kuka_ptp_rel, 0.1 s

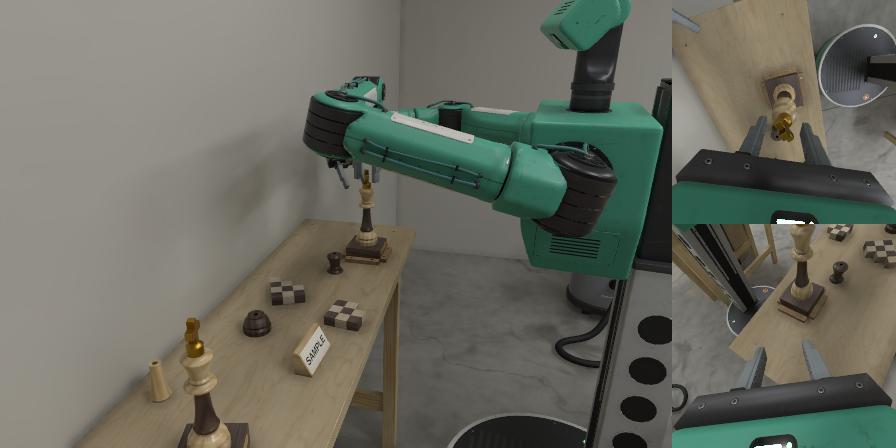R joints 89 36 -91 64 -47 103 -105, 636 -215 146, -53 47 -70, 67 74 0, 50. L joints 106 13 -91 93 105 -92 -26, 536 -45 220, 1 0 -100, -96 29 -1, 47. Torso joints 588. Camera 105 1088 553, 39 -85 -36, -91 -41 -2

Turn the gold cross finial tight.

L: PTP_REL {A1 0.75, A2 -0.06, A3 -0.89, A4 -0.01, A5 0.68, A6 0.73, A7 5.62}
